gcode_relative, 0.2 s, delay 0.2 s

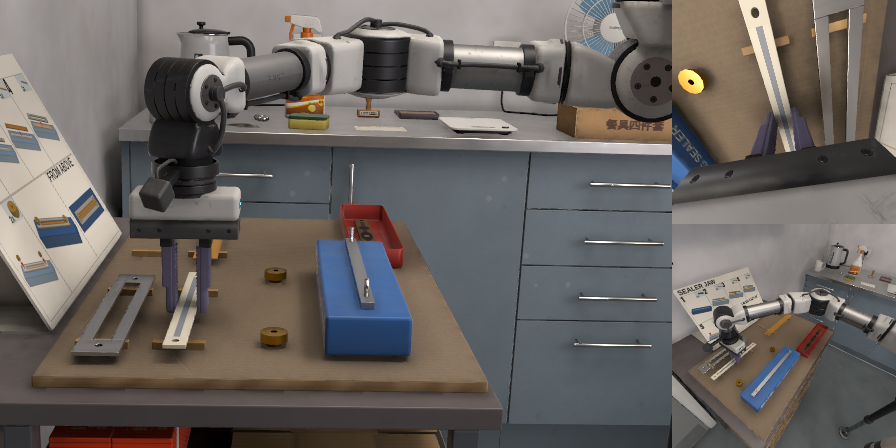R 709 420 35, -1 0 -100, 95 31 -1, 21. Base. Camera 316 1296 349, 25 -94 -23, -96 -26 4

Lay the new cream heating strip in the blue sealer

G91 G1 X-18.5 Y-10.1 Z33.1 A0.0 B0.0 C0.0 S15.6
